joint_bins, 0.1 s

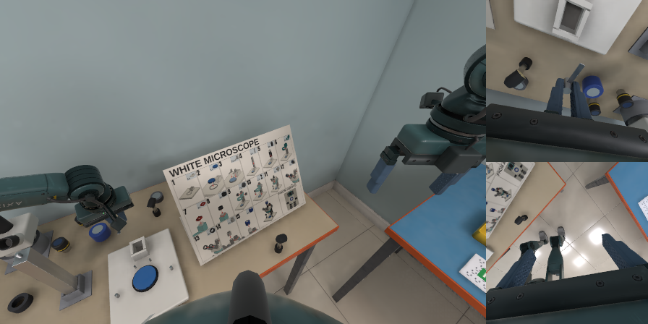R joints 85 69 -67 120 -81 107 -128, 369 -297 330, 0 1 -100, 0 -100 -1, 110. L joints 89 68 -117 110 -117 63 -92, 429 372 101, 20 16 -97, -60 80 1, 13. Torso joints 455. Base. Camera 113 2 611, 75 2 -66, 2 -100 0

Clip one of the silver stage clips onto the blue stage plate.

128 128 128 128 128 128 128 255 125 131 128 146 119 136 148 0 128 128 128 128
